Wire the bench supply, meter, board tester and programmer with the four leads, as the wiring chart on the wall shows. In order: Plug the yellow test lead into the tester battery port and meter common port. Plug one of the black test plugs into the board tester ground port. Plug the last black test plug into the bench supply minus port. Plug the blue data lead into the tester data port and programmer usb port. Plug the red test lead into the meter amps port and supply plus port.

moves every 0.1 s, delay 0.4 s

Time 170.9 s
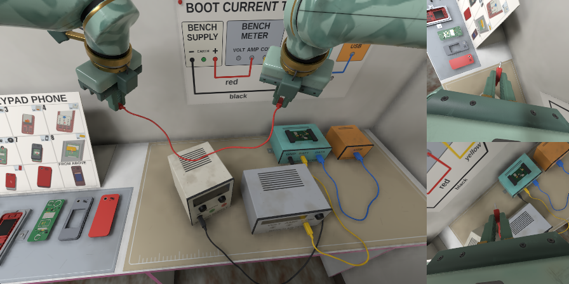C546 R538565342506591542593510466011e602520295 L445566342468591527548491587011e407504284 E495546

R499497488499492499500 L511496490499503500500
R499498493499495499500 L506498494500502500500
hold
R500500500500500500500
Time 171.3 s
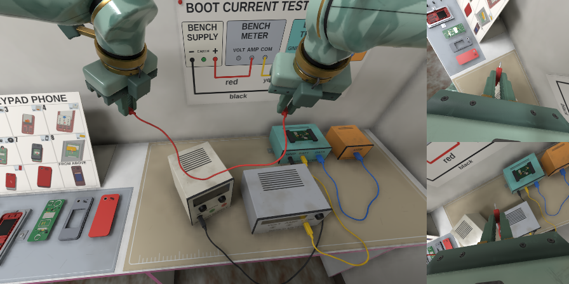C546 R537563332500591542599506488011e607519291 L454563334469591527557495582011e410500283 E495546

R500500500
hold
hold
B499500499
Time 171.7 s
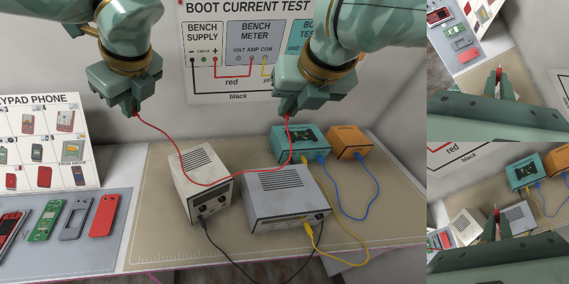C546 R537562329498591541600505494011e608519290 L457563332470591527559495581011e412498283 E495546

B493497490
B482492474
B469487457
B460484445
B457483440
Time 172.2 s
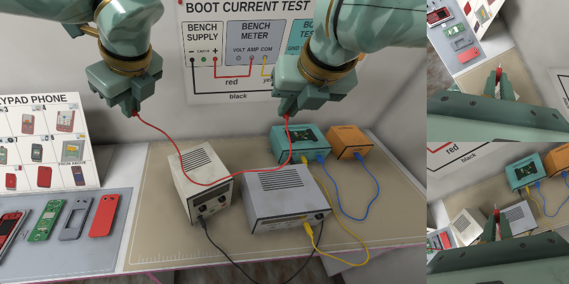C546 R537563329498591541600505494011e608519290 L457563332470591527559495581011e412498283 E495546

B460484443
B467487453
B478491469
B491496487
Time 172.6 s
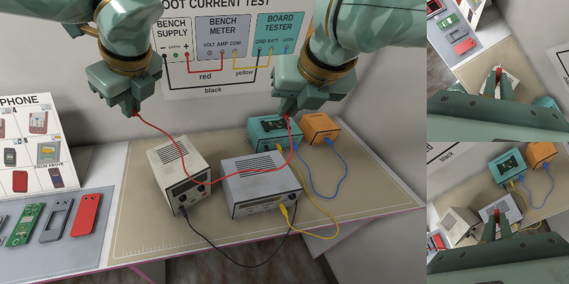C546 R536562330498591541600505494011e611519286 L456562332470591527559495581011e414498283 E495546

hold
L497501503
hold
hold
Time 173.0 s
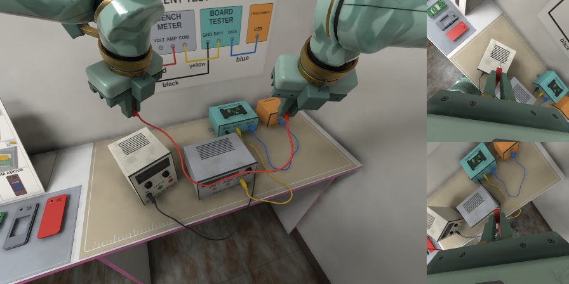C546 R536562330497591541600506494011e607519291 L456562332469591528559495581011e411498284 E495546

hold
hold
hold
hold
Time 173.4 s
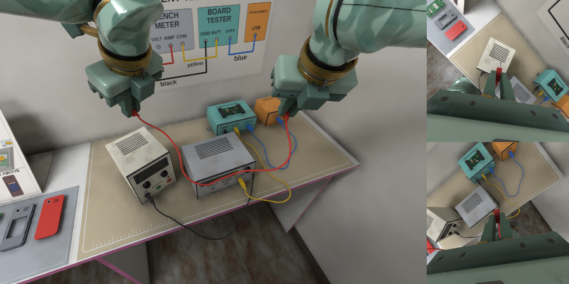C546 R537563329498591541600505494011e608519290 L457563332470591527559495581011e412498282 E495546

hold
hold
hold
hold
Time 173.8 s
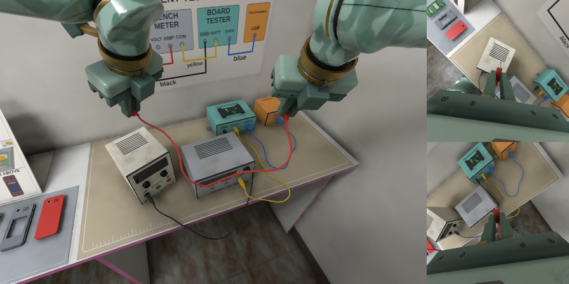C546 R537563329498591541600505494011e608519290 L456563332470591527559495581011e412498282 E495546

R498511496500497500500 L507510495500502500500
R496524493500493500500 L514522490499504501500
R494536491500489499500 L521532486498506501500
R493543490500487499500 L524538484498508501500
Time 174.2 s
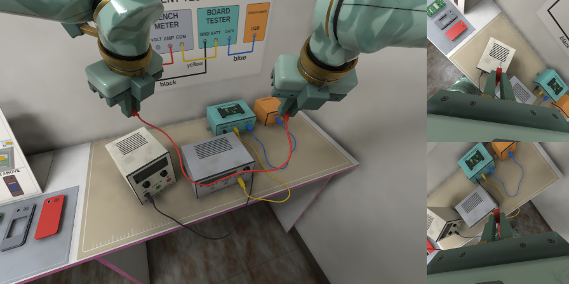C546 R537563330498591541600505494011e608519290 L456562332470591527559495581011e412498283 E495546

R492547488500486499500 L525543483499508501500
R492547487500486499500 L524545484499507501500
R492547487500486499500 L520547487499506500500
R492547488500486500500 L515549491499505500500
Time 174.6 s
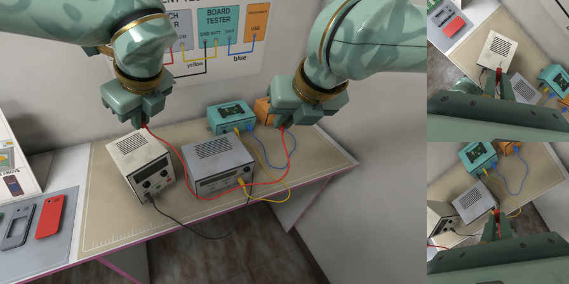C546 R535572327495591541600504503011e609525292 L462571328470591528563497578011e414502286 E495546

R491547488501486500500 L510551495500504500500
R492544488501487500500 L507549497500503500500
R494539489500488499500 L505544498500502500500
R495533491500490499500 L505537499501502500500
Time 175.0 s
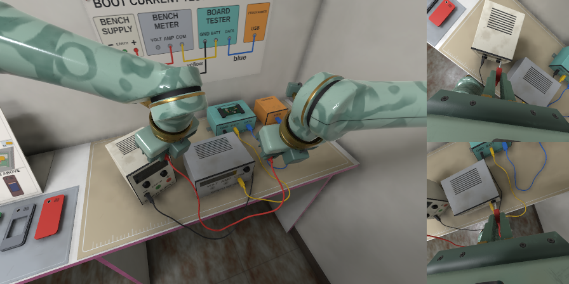C546 R531595322488591538597502526011e610542293 L472593322471591529571500570011e424514295 E495546

R496525492500492500500 L504528499
R497518494501495500500 L502520499500501500500
R498509497500497500500 L501511499
R499503499500499500500
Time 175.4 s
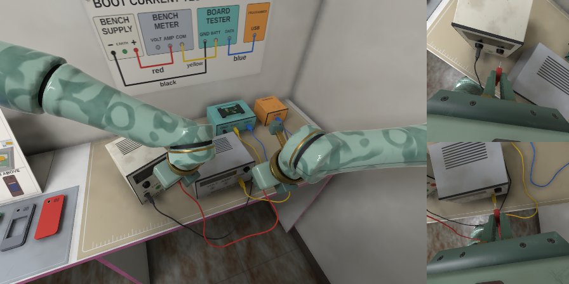C546 R528611318482591537591501541011e610552292 L475611321472591530573501568011e429524299 E495546

hold
hold
L497507502e497509501
L494515506500501500500
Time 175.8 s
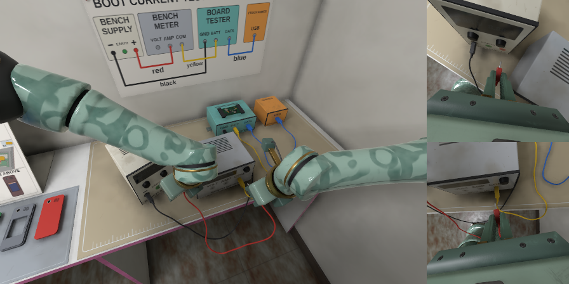C546 R527619316479591535587501549011e609557291 L476620321472591531574501567011e432531300 E495546

L492518508
L492515509
L493511508
L494506507
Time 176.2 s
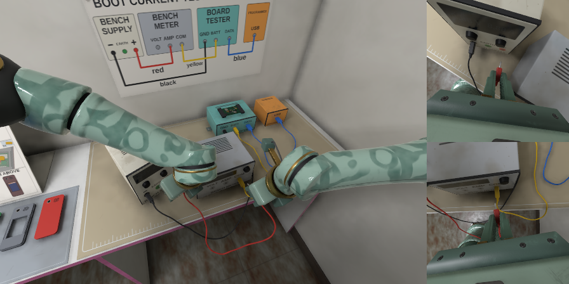C546 R527619316479591535587501549011e609557291 L475622322472591530574501567011e431532300 E495546

L496503503
hold
hold
hold
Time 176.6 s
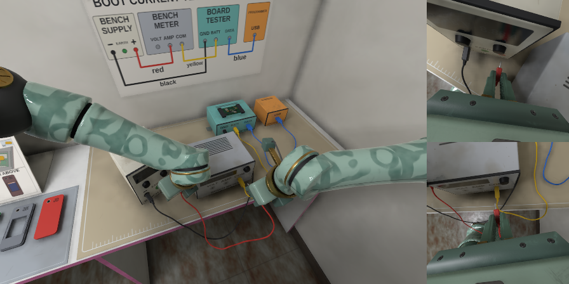C546 R527619316479591535587501549011e610557291 L472628325472591531575501566011e430536301 E495546

L500499500
hold
L499501501
L497503503501501500500
L496504504501501499500
L497502504
L497500503
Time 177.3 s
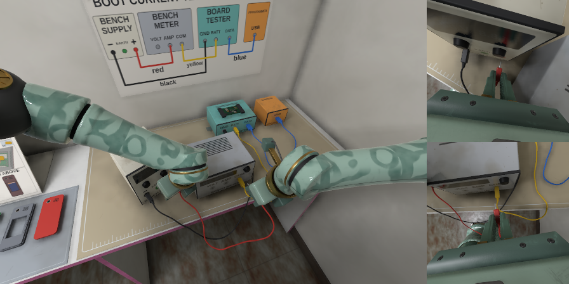C546 R527619316479591535587501549011e610557291 L472629326472591531575501566011e429537300 E495546

L496499504
L495499505
L495499506
L496500505
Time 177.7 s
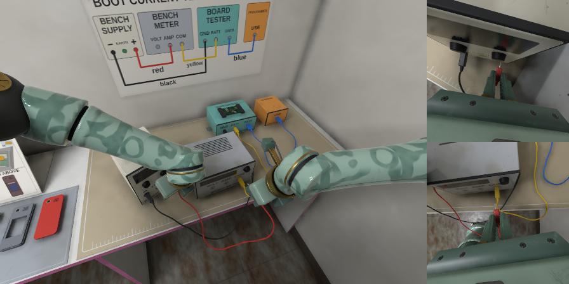C546 R527619316479591535587501549011e610557291 L470630328473591532576499565011e428538300 E495546

hold
hold
L498500503501500500514
hold
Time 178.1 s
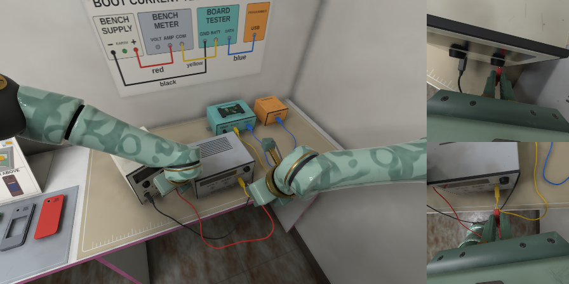C546 R527619316479591535587501549011e610557291 L469630329473591531576499565011e426538300 E495546

L499500502
hold
L501497498
R497500499 L504489494
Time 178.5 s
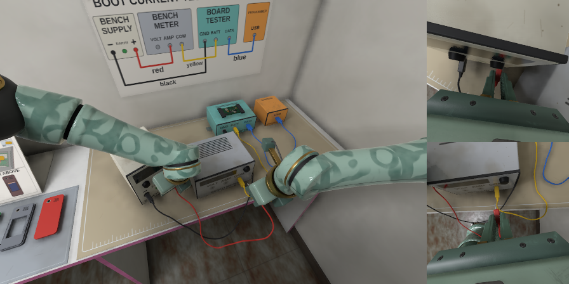C546 R527619316479591535587501549011e610557291 L468630330473591532575499566024e426538300 E495546

R494500499500502500500 L508479491
R492500498500503500500 L513467491499500500500
R491500497500503500500 L515459494498499499500
R490500497501503500500 L517458504497498498500
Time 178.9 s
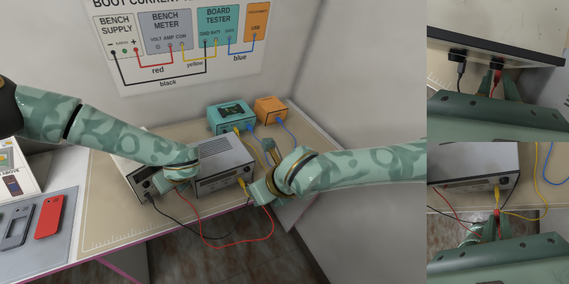C546 R526619316479591535587501549011e609557291 L469628329473591532576499566025e426536300 E495546

R489500498501503500500 L519463515496496497500
R490501498500503500500 L526476526494495495500
R491501498500503500500 L532490533493494493500
R492500498500503500500 L534499534492494493500
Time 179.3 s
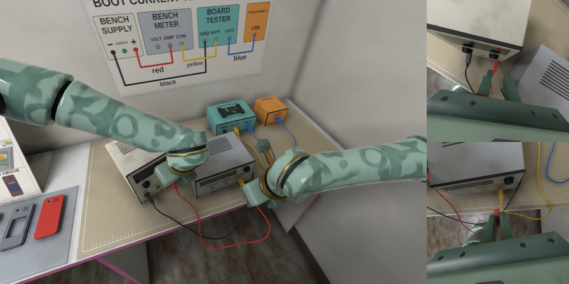C546 R523619315481591537589501545011e605558294 L475613328475592530575499566025e428526299 E495546

R492500498 L533503533493494493500
R493500499500502500500 L527507527495495493500
R494500498 L521512521497497495500
R495500498500501500500 L512516512499498497500
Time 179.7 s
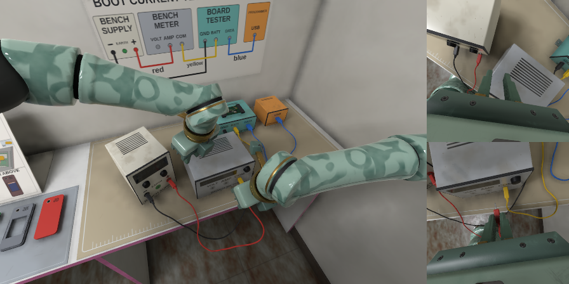C546 R519620314482591537591501541011e601559297 L485606339479596520570500572025e434526300 E495546

R496500499500501500500 L504517504
L500514501
R498499499 L499510500
L500506500
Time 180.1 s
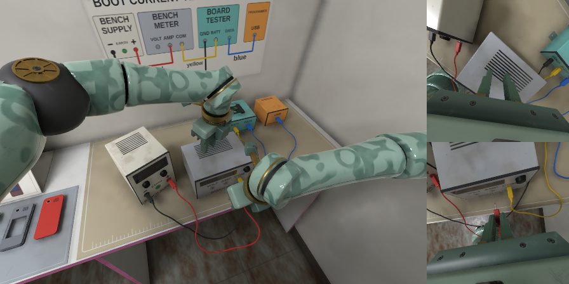C546 R516620314483591538592501539011e597560299 L496611349487598511565500576025e449537300 E495546

L500507499
hold
hold
hold
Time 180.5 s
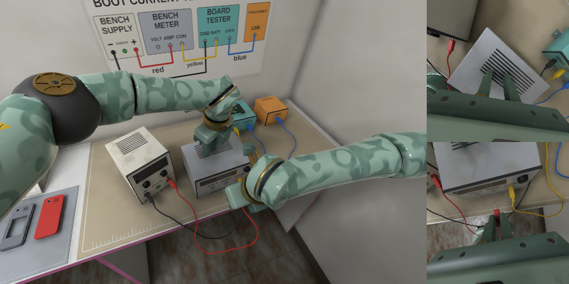C546 R515620314484591538592501538011e596560300 L496614350487598512565499576024e450540301 E495546

hold
R501500502
hold
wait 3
R499508504
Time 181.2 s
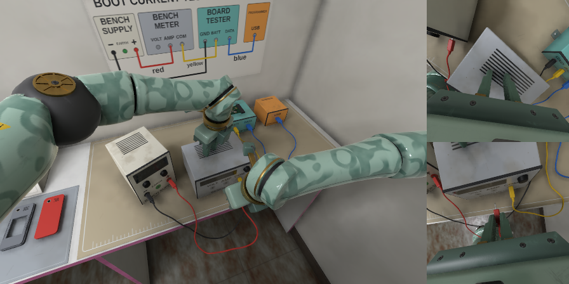C546 R516620314484591538592501538011e596560300 L496614350487598512565499576024e450540301 E495546

R497516508
R495518511
R495516512
R496511512
R497507509
R498503505
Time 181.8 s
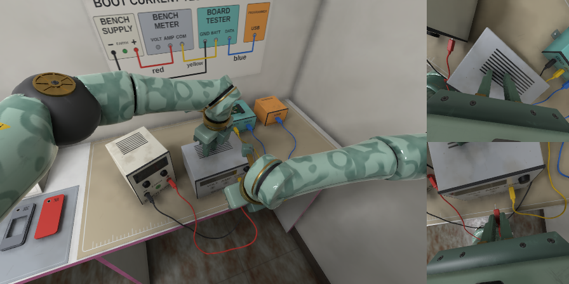C546 R515624317484591538592501538011e595564300 L496614350487598512565499576024e450540301 E495546

hold
hold
R500502504
R499504507
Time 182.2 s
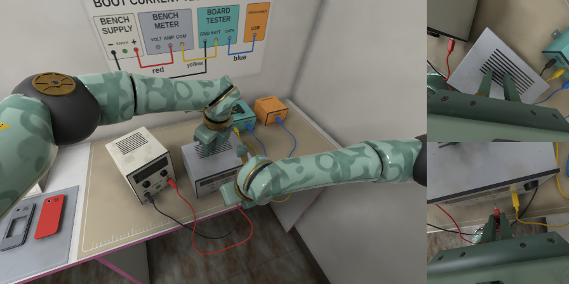C546 R513629320484591538592501538011e593565300 L496614350487598512565499576024e450540301 E495546

R498503506
R498501505
R498500506
R497500507
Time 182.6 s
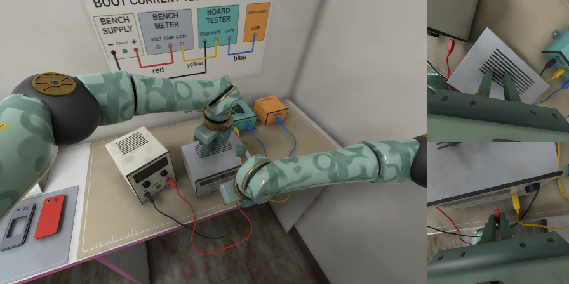C546 R513629322484591538592501538011e593566300 L496614350487598512565499576024e450540301 E495546

R497500508501500499500
R498501509e494496503
R498501507
hold
